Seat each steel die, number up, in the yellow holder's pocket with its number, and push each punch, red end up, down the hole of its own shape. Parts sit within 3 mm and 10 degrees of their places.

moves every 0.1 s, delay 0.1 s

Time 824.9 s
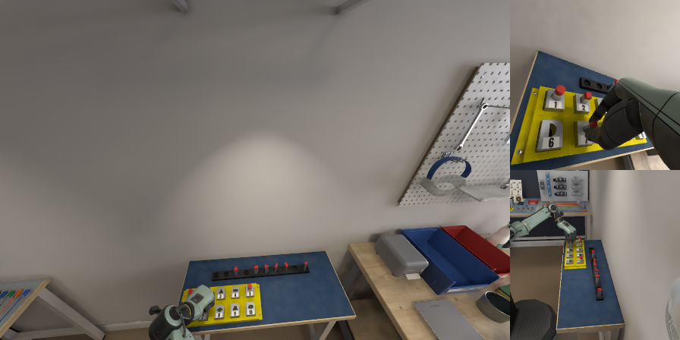C531 R445721329501600500544499590000t519542648i522568650m508554576r486552567e498676242 E495531

R500505499
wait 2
R500500500
hold
Rt501507498i501493498
Rt500502500i500498500
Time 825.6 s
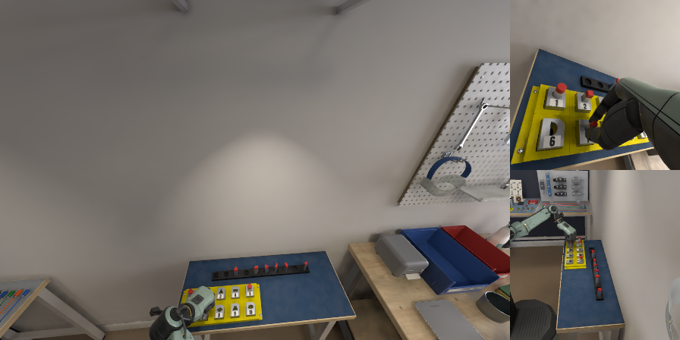C531 R445723329501600500544499590000t520542648i522568650m508554576r486552567e499676242 E495531

R500499500t500499500i500501500
hold
R500498500t500499499i500501499
R500493500t500499500
R502487501t500497500i499503500
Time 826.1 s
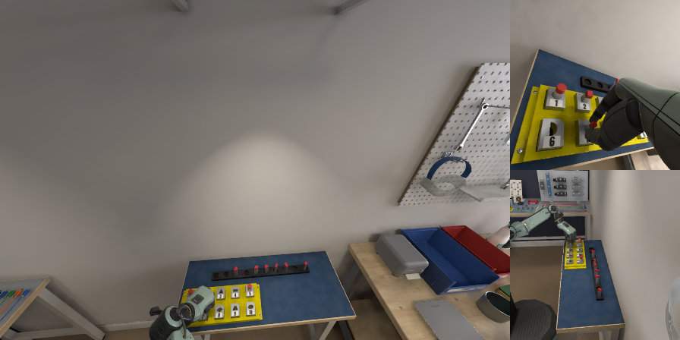C531 R445721329501600500544499590003t519540648i522570650m508554576r486552567e498676242 E495531

R507482503500498499500
R515479507499496499500i499504500m500500502r500499503
R529482513499494498500t500495500i499506500m500501505r500499506
R540488519499491497500t500492500i499509500m500499505r500499506
R545493522499490497500t500491500i499509500m500498509r500499507
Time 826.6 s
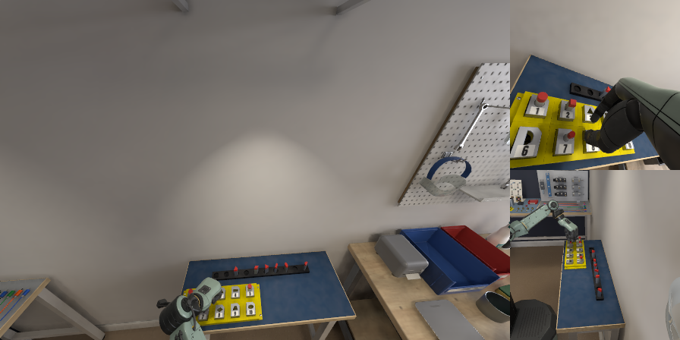C531 R457712334504600499535500594013t519534648i521577650m508554580r486551572e501676240 E495531

R546495523499490497500t500495500r500499506
R546496523499489496500m500501504r500498505
R546497523500489495500m500500503
R545498522501489496500m500500503r500499502
R546498522501490496500
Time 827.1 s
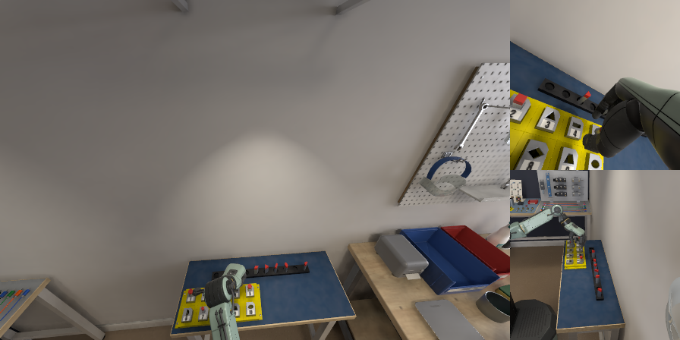C531 R483710347510599498515500599020t519529648i520583650m508552588r486548579e500676238 E495531

R546498523500490496500
R546499523500489496500
R546499523501489495500
R546499523501490495500
R546499523501490496500
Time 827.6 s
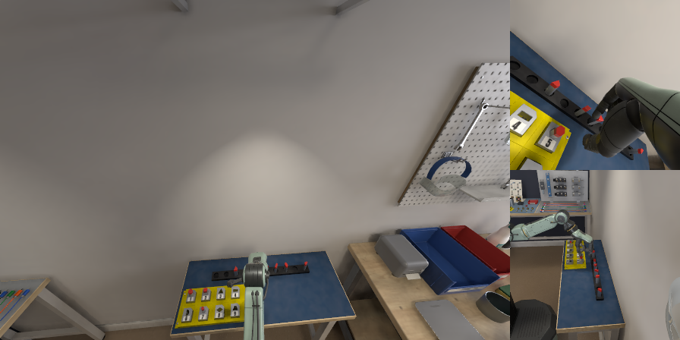C531 R509709360517598501494500600020t519529648i520583650m508552589r486548580e500676247 E495531

R546499523501490496500
R546501522501489496500
R545502521501490496500
R541504519501491496500
R533507516501492497500
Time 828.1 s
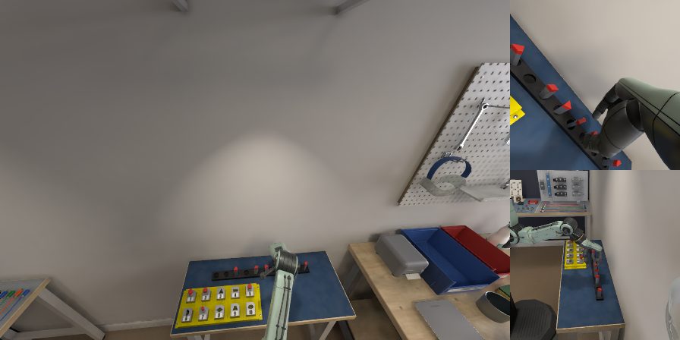C531 R534710372523597506475500597020t519529648i520583650m508552589r486548580e506674261 E495531

R522508511501495498500
R512507506
R504504502500499499500
hold
hold
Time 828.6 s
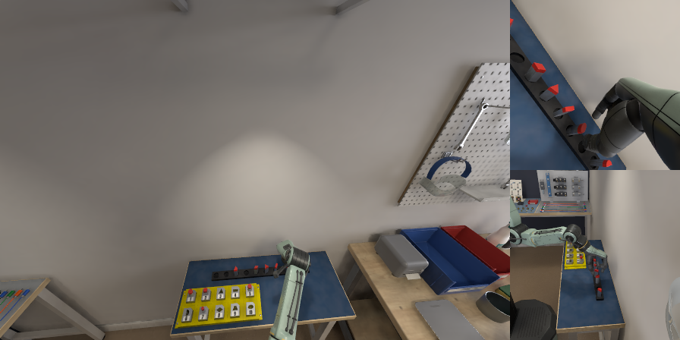C531 R540713375524597507469500595020t519529648i520583650m508552589r486548580e509673265 E495531

R500508499
R500517499
R500519500501500500500
R500516500t501501500i500499500
R500512500t500505500i500496500
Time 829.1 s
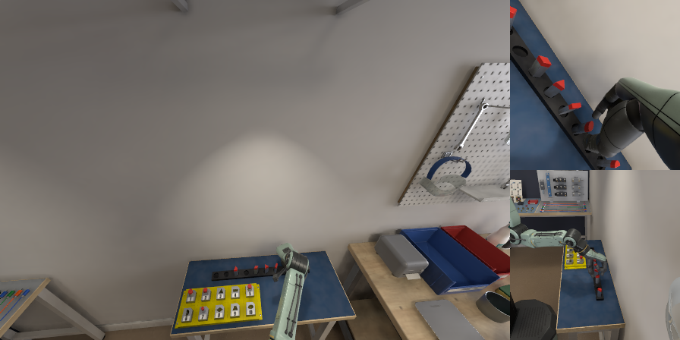C531 R540720375524597508469500595020t519529648i520583650m508552589r486548580e508673264 E495531

R500509500t501508500i501492500
Rt500501500i500499500
Rt500504499i500496499m500500499r500500499
Rt500499500i500499500m500500501r501500500
R499500500t500503500i500497500r501500500
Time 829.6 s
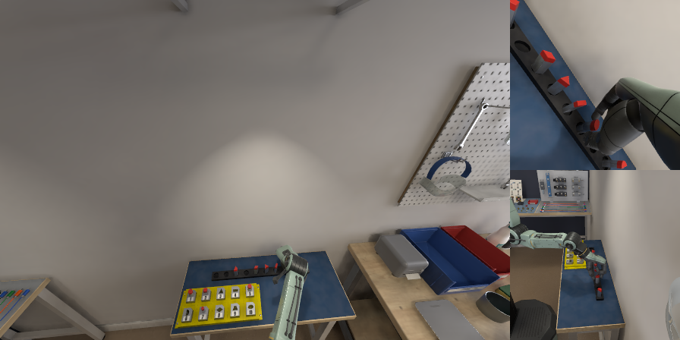C531 R540723375525597508469500595011t520535648i521577649m508552589r487548579e508674264 E495531

Ri500497501r500500501
R500500500t500503500i500496500r499500500
Rt500501500i500499500
Rt500503500i500497499m500500499r500500499
Rt500506499i501493498m500500496r500500497
Rt501509497i502491497r500500496
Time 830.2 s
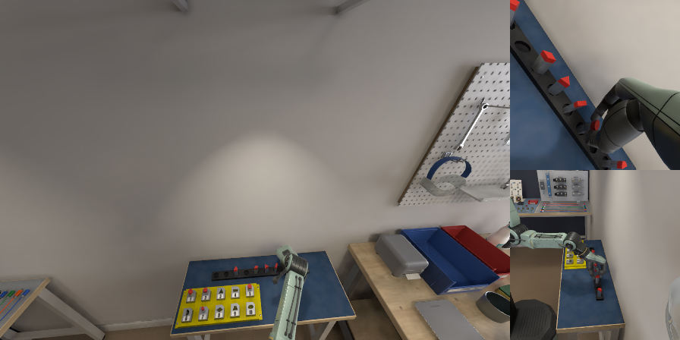C531 R540723375525597508469500595008t520537649i521575650m508552589r487548579e508674264 E495531

Rm500500496
Rt501510497i502490497m500500496r500500497
R500497500i501491498m500500496r500500497
R500491500m500500496r500500497
R497485496500497500500m500500496r500501497
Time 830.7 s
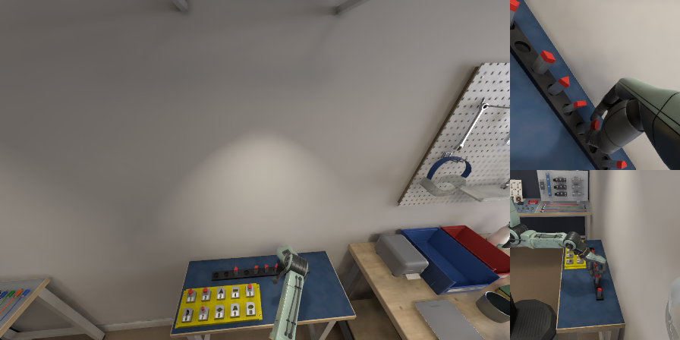C531 R540722375524597508469500595007t520537648i522575650m508553583r486548574e508674264 E495531

R491482489500491500500t501509498i501490497m500500496r500501497
R485484482500486500500
R481487478500483500500m500500497r500501497
R478491476500482500500
R478494477500481500500m500501498r500501498
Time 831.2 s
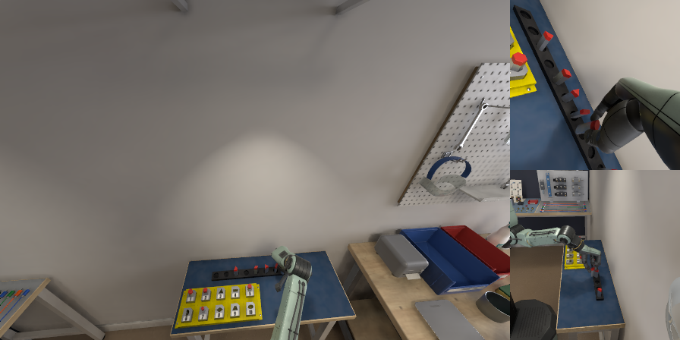C531 R533714367523596514449499586007t520537648i521574650m509553577r486550569e507675259 E495531

R478496478499481501500
R477497478499481501500r500501499
R477498478500481501500
R477498478499481501500
R477498478499481501500
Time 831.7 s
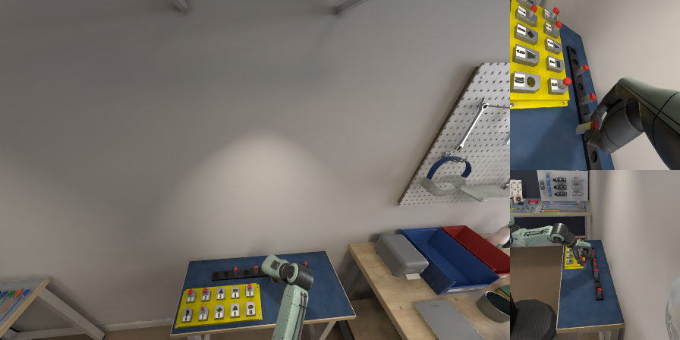C531 R519711354515596522419499559007t520537648i521574650m509554576r486551568e504676251 E495531

R477499478499480500500
R477500478499480500500
R476500478499481501500
R477499479499481501500
R477500479499481501500
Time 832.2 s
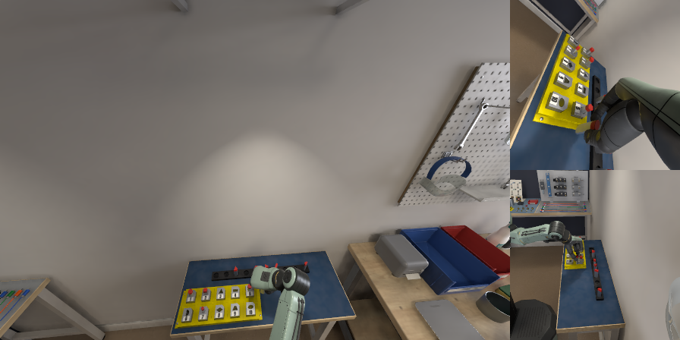C531 R506711342507596526404499526007t520537648i521574650m509554576r486551568e502676247 E495531

R477502479499481501500
R479503481499483501500
R484504485499486501500
R489506489499491500500
R494506494500495500500
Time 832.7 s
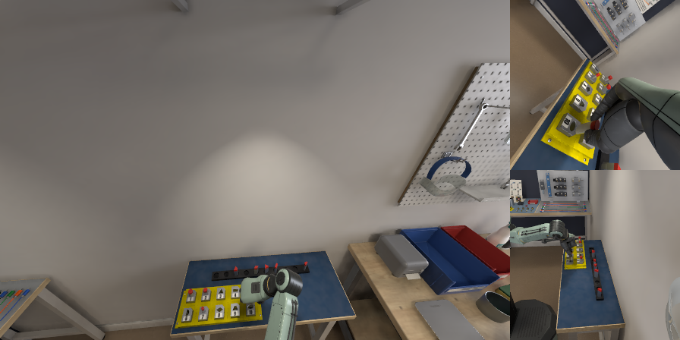C531 R496713333499596526400499499007t520537648i521574650m509554576r486551568e500676244 E495531

R497503497
R499500499499499501500
hold
hold
R500501500
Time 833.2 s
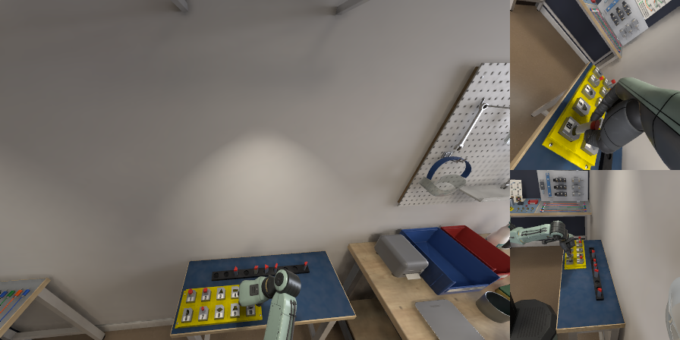C531 R495714332498597526400498496007t520537648i521574650m509554576r486551568e500676244 E495531

R500503499
R500505499500499501500
R500505499
R500505500
R500505500
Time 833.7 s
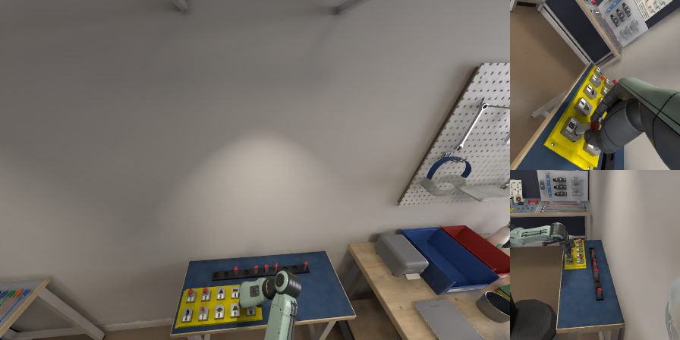C531 R495716332496597526400497496007t520537648i521574650m509554576r486551568e500676244 E495531

R499505500
R499505499
R500505500
R500505500
R500505500
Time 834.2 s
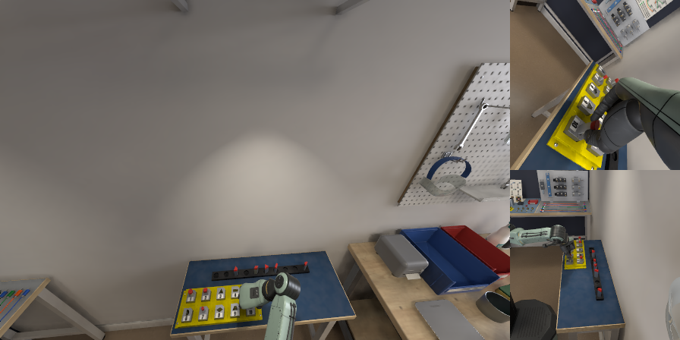C531 R495719332496597526400498496007t520537648i521574650m509554576r486551568e500676244 E495531

R500506500
R500506500
R500505500
R500504500
R500504500
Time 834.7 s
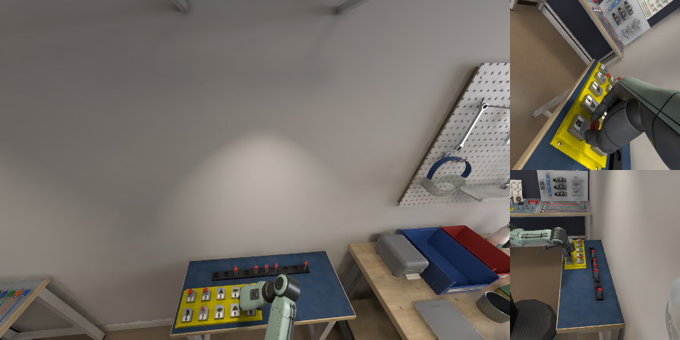C531 R495722332496597526400498495007t520537648i521574650m509554576r486551568e500676243 E495531

hold
hold
R499500500t501508498i501494498
Rt500503500i500498500
R500499500t500499500i500501500
R500498500
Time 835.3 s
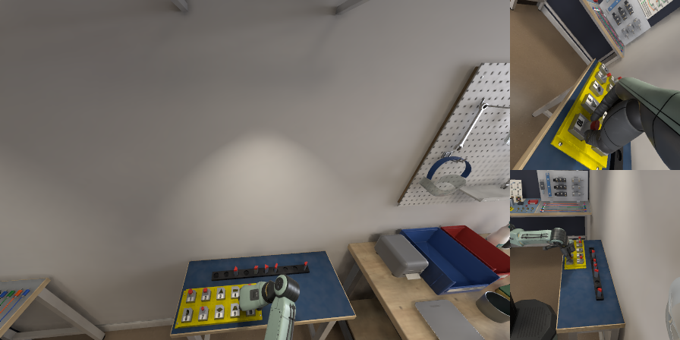C531 R495722332496597526400498495009t520536649i521575650m509554576r486551568e500676243 E495531

R500495500t500499500i500501500
R500490501t500499500i500501500
R503484505500501499500t500498500i499503500
R507481510498503499500t500501500i500499500
R515485521496507500500t500502500m500500501r500500501
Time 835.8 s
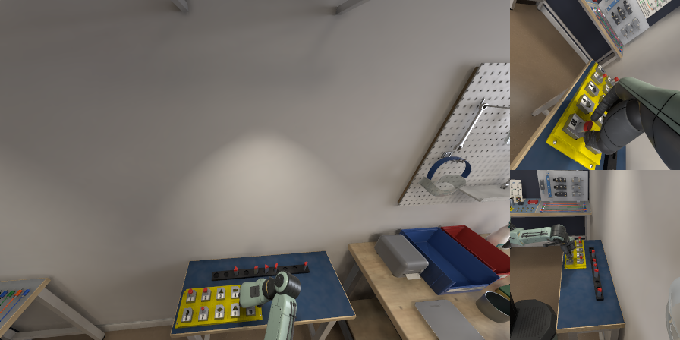C531 R497716334498597525400498498012t520534648i521577650m509554576r486551568e501676247 E495531

R523490532495510500500i500499500m500499506r500498505
R528493537494511500500t500501500m500499505r500499506
R529494539493512500500m499499509r500499506
R529495540493513500500r500499506
R530496539494513500500m500500506r500499506
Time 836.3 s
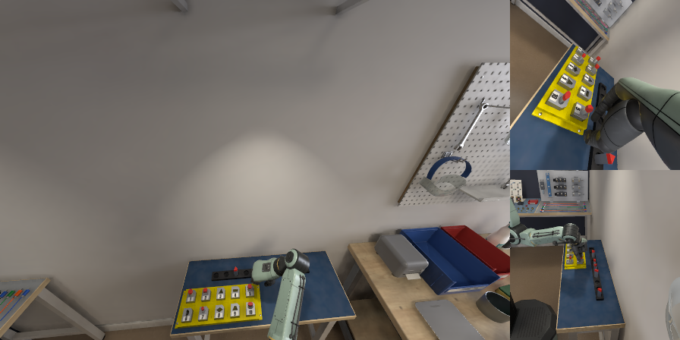C531 R510712352501599514401499517009t520536648i521576650m508552584r486550574e508674263 E495531

R530497539494512501500m500500503r500499504
R529497539495512501500m500500503
R526499535496511501500t500499500
R521501528496509501500
R514503519497506500500
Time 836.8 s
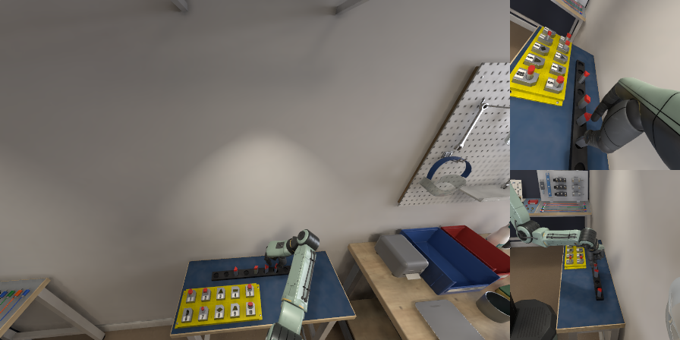C531 R526711373500600501408499540009t520536649i521576650m508552589r486549579e520663287 E495531

R508504511499504499500
R503503504
hold
R500500499501500500500
Rr500500501
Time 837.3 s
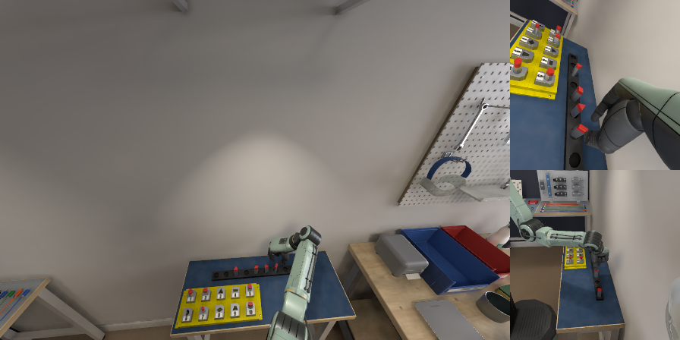C531 R528713376500600500410500543010t520535649i521576650m508552589r486549579e522661290 E495531

R500502500
R499509499
R498517497
R498519497
R499516497t500501500i500499500
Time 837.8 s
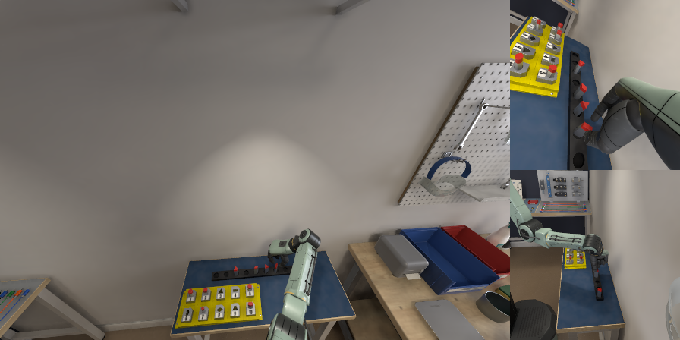C531 R528718375500600500410500543010t520535648i521576650m508552589r486549580e522662289 E495531

R500512499t500504500i501495500
R500510499
R500505500t500504500i501495500
Rt500504500i500495500
Rt500504500
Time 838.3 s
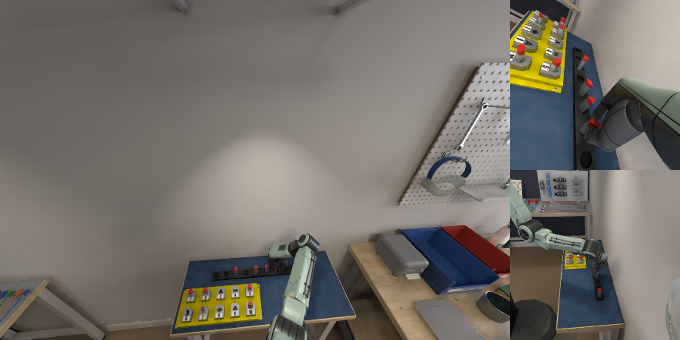C531 R528723375500600500410500543003t520540649i522571650m508552589r486549580e521662288 E495531

Rt499504500i500495500
Rt500504500i501495500
Rt500501499i500498499
Rt501504498i501495498m500500499r500500498
Rt501508497i501492496m500500496r500500496
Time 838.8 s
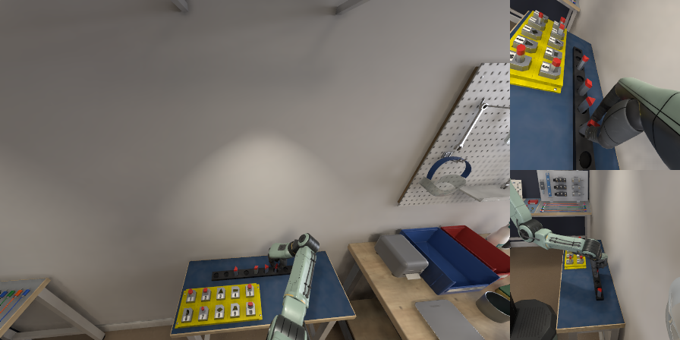C531 R528723375500600500410500543000t520542649i522567651m508552589r486549580e521662288 E495531

Rt501510497i502491497
Rm500500496r500500496
Rm500500496r500500497
Rm500500496r500500497
R500497500m500500496r500501497
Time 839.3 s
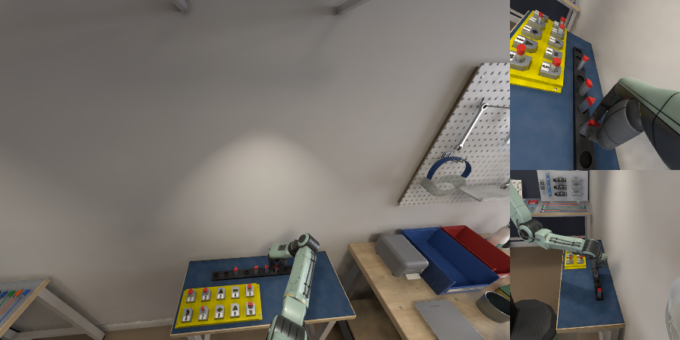C531 R528723375500600500410500543000t520544648i523567650m508552583r486549574e521662288 E495531

R500492500
R497486496500502500500m500500496r500501497
R493482490500507500500
R488481483499512499500m500501497r500501497
R483483480499515499500
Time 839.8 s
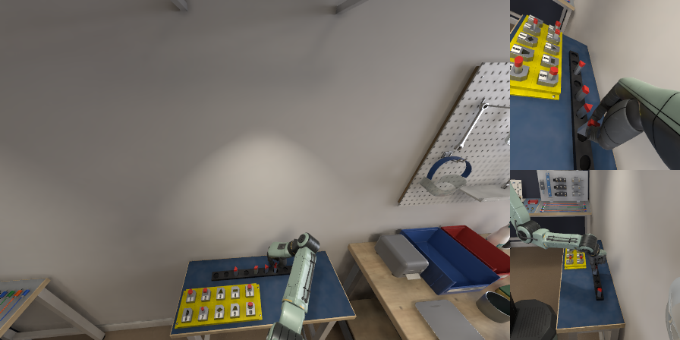C531 R525715370501600500415501552000t520544648i523567650m508552578r486550570e518666281 E495531

R478486480499517500500
R475488483499517501500t502508498m500501499r500501498
R474489485500517501500
R473490487500517501500
R472491488500517501500
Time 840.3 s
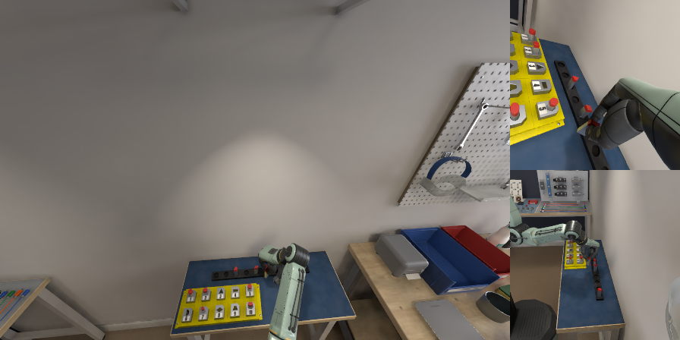C531 R512708361500600499436501577000t520544648i523567650m508554576r486551567e507674263 E495531

R470492490501517501500
R470493490501517501500
R470494490501517501500
R470497490502517501500
R471500490502517500500
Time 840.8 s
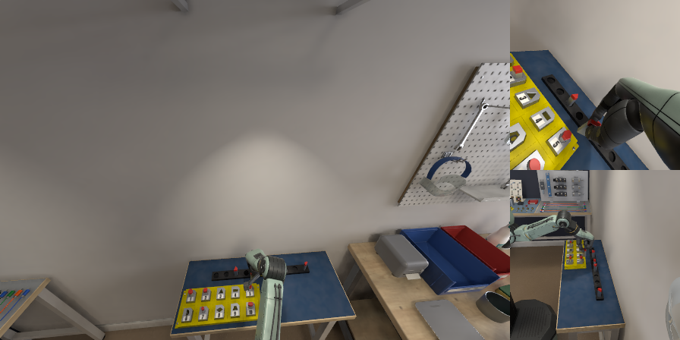C531 R495705356499600501465498594000t520544648i523567650m508554576r486551567e500676248 E495531

R472504490501517500500
R472508489501517501500
R474512490502516500500
R478515491502514500500
R484514492501511500500
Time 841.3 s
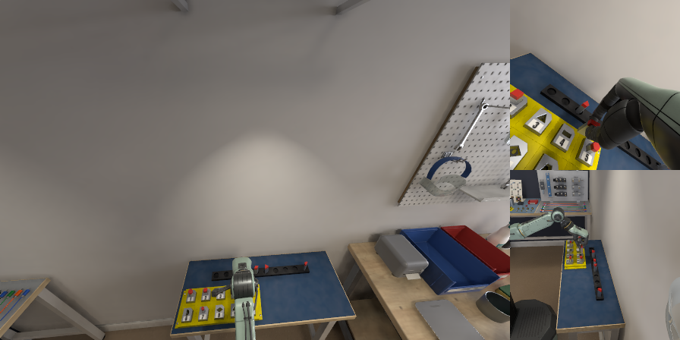C531 R482709351500600504493496600000t520544648i523567650m508554576r486551567e500676238 E495531

R490511495500507500500
R494507497500503501500
R498503499
hold
hold
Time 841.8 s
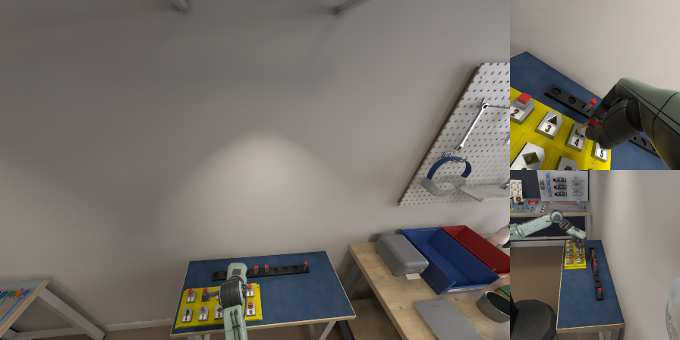C531 R478714349500600504502496600000t520544648i523567650m508554576r486551567e501676234 E495531

hold
R500500500500500499500
R499502500500499499500t503508498
R499504500500499499500
R500505500
R500506500
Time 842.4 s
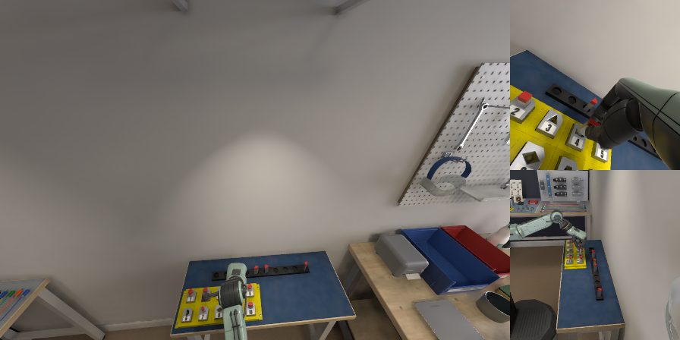C531 R477715349501600504501496600000t521543648i523567650m508554576r486551567e501676234 E495531

R500506500
R501505500
R501505500
R500505500
R500505500
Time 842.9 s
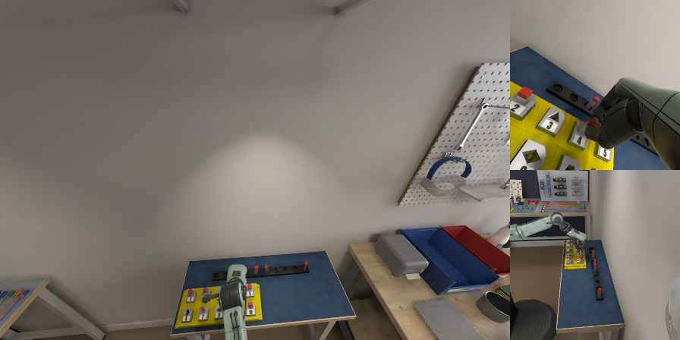C531 R478718349501600504501496600000t521543648i523567650m508554576r486551567e501676234 E495531

R500505500
R500505500
R500505500
R500506500
R500506500
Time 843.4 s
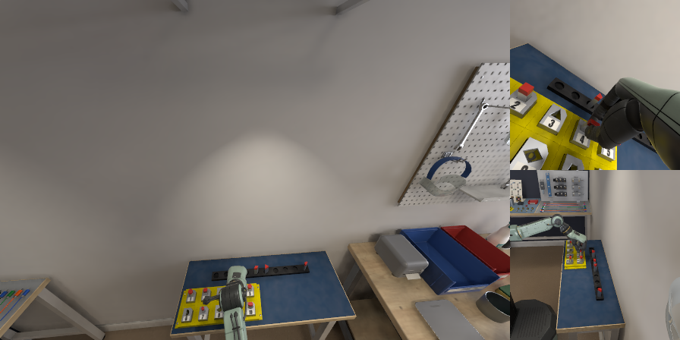C531 R478721349501600504501496600000t521544648i523567650m508554576r486551567e501676233 E495531

R500503500
R500501500
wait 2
R500499500t501506498i500494498
Rt500502499i500498499
R500499500t500499500i500501500
R500498500
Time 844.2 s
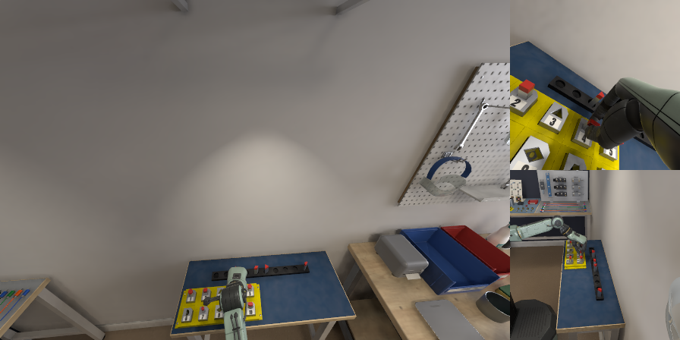C531 R478723349501600504501496600000t521543648i522567650m508554576r486551567e501676233 E495531

R500493500t500499500i500501500
R501488500i500501500
R504483502t501496500i500503500
R510480507499499499500t501499500i500501500
R520483517498498498500t500495500i499505500m500499503r500499504
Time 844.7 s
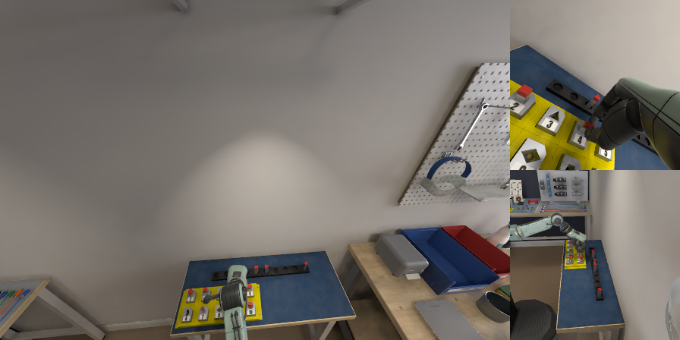C531 R479716350501600504501496600003t521540648i522570650m508554576r486551567e501676235 E495531

R529490527498498497500t499493500i499508500m500498505r500498506
R534495533498498497500t498494500i498508500m500499509r500499506
R534497534498498496500r500499507
R531498531499498496500m500501505r500499506
R526499525500498497500m500500503r500499505
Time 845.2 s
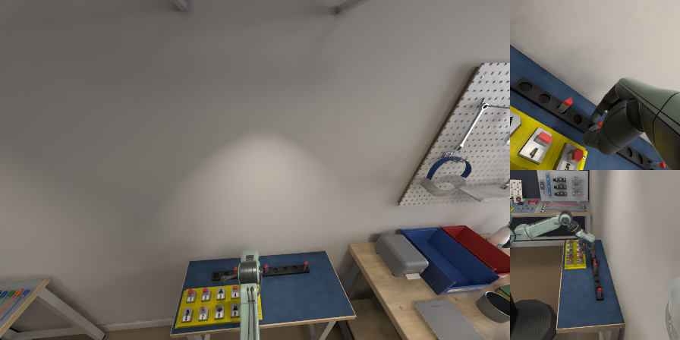C531 R495712365506600501497499600013t520534648i521579650m508553585r486549575e499676253 E495531

R518501517m500500503r500499503
R510502510500499499500
R504502505500500499500m500500502
hold
hold
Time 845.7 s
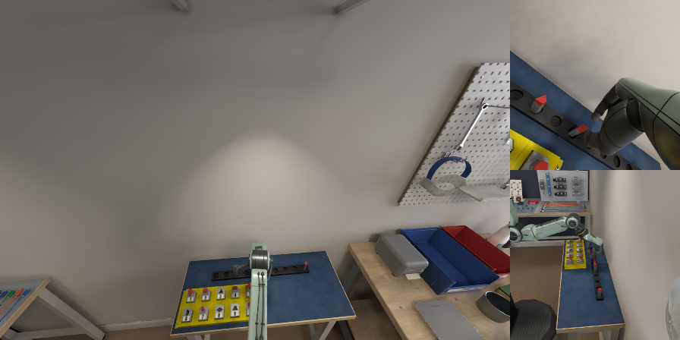C531 R503713372508600500495500600013t519533648i520579650m508552588r486548579e500675259 E495531

R500499499
R500501499
R499509500
R498517500
R498518500
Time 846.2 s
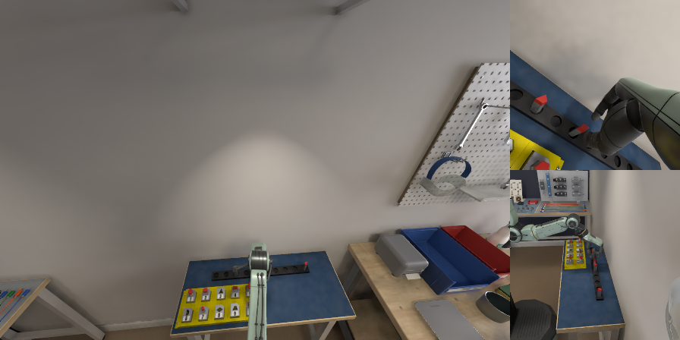C531 R502715372509600500495500600013t519533648i520579650m508552589r486548579e500675258 E495531

R499516500t500501500i500498500
R500512500t500505500i501495500
R500509499t500508500i501495500
R500505500t500509500i501494500
Rt500503500i500495500
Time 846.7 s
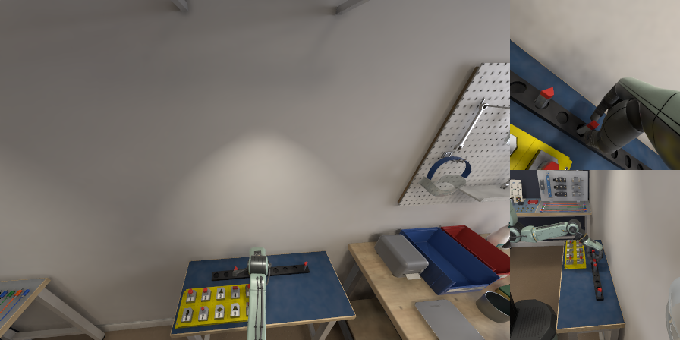C531 R502722372509600500495500600007t519537648i521575650m508552589r486548579e500675257 E495531

Rt500503500i500495500
Rt500501499i500497499
R500499500t501506498i501495498m500500498r500501498
R500494499t501510497i501492497m500500496r500500496
R499488498
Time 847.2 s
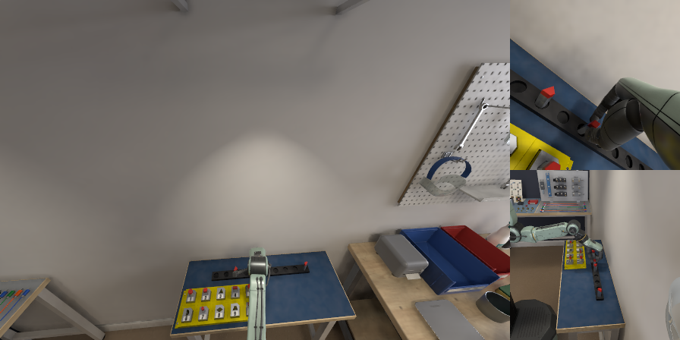C531 R502723372509600501495500600001t519541648i521571650m508552589r486548579e500675257 E495531

R492482492500503500500i501492498m500500496r500500497
R483477484501507500500m500500496r500500497
R474475476501510500500m500500496r500500497
R469477470501512501500i502491497m500500496r500501497
R466479468501513501500m500500496r500501497
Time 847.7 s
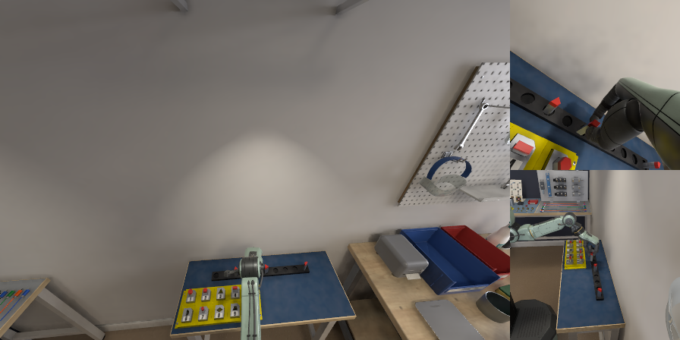C531 R495713365509600501505499600000t519542648i521570650m508553582r486548573e499676251 E495531

R466483467501514500500
R466489465500514500500i501492497m500500497r500501497
R465496463500513500500
R466504463500513500500m500501498r500501498
R468511464499513500500
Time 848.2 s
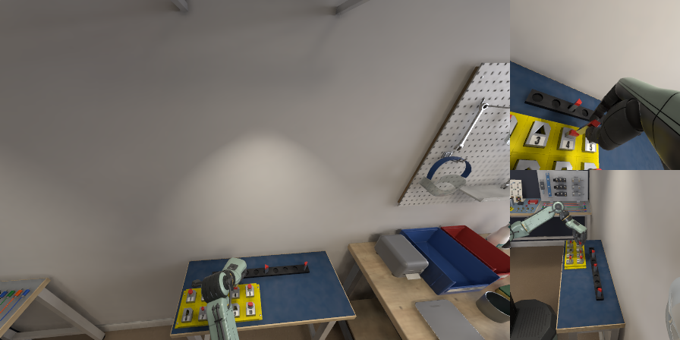C531 R475705344509600502532495594000t519542648i522570650m508553577r486550569e500676239 E495531

R471516468498511500500m500501499r500501499
R476517473498509500500
R485514482498506500500
R492510490498504500500
R496506496
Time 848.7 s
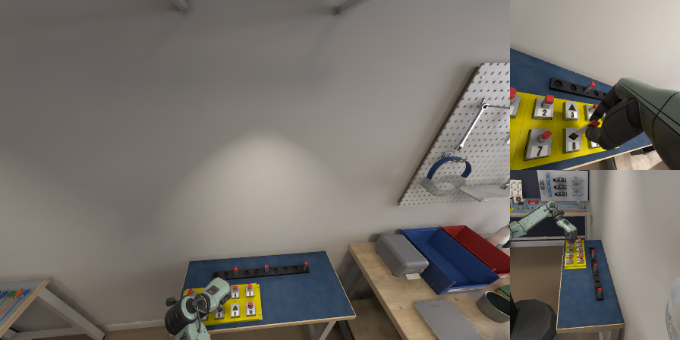C531 R463712331510600500548495588001t519542648i522570650m508554576r486551568e502676239 E495531

hold
hold
hold
R500501500
R499503500501502500500
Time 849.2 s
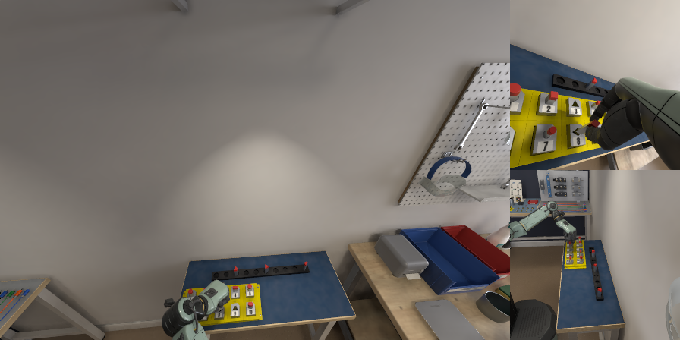C531 R462714330510600499549497587001t519542648i522570650m508554576r486551568e501676239 E495531

R499505500501503500500
R499505500
R499505500
R500505500
R500505500
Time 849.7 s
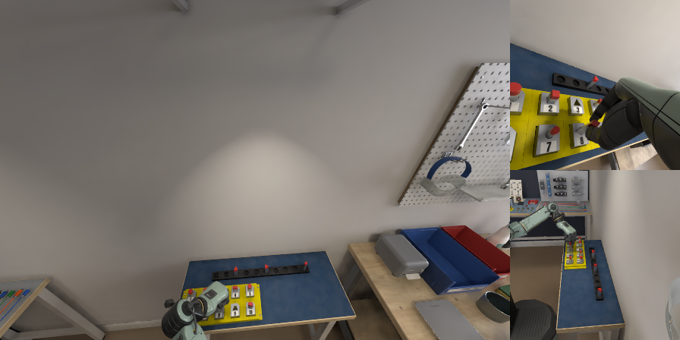C531 R461717330510600499551496586001t519542648i522570650m508554576r486551568e501676240 E495531

R500506500
R500499500
R500497500
Rt503509498
hold
